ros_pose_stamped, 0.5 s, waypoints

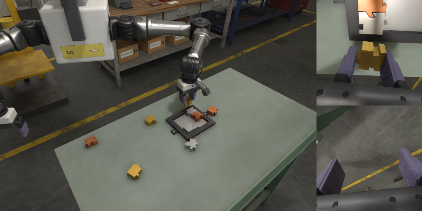R 529 -240 100, 0 0 -100, 0 -100 0, 94. L 400 479 77, 0 0 -100, 33 -94 0, 42. Base. Camera 1139 226 690, -75 12 -65, 16 99 0
right_pose: {position: {x: 0.5288, y: -0.2400, z: 0.0997}, orientation: {x: 1.000, y: 0.000, z: 0.000, w: 0.000}}
right_gripper: {position: 0.0940}
left_pose: {position: {x: 0.4001, y: 0.4795, z: 0.0772}, orientation: {x: -0.986, y: -0.168, z: 0.002, w: 0.000}}
left_gripper: {position: 0.0421}
base: {forward: 0.0000, left: 0.0000, turn_left: 0.000}

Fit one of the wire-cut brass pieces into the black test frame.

right_pose: {position: {x: 0.5290, y: -0.2396, z: 0.0989}, orientation: {x: 1.000, y: 0.000, z: 0.000, w: 0.000}}
left_pose: {position: {x: 0.4356, y: 0.4691, z: 0.0732}, orientation: {x: -0.970, y: 0.244, z: 0.000, w: -0.001}}
left_gripper: {position: 0.0323}
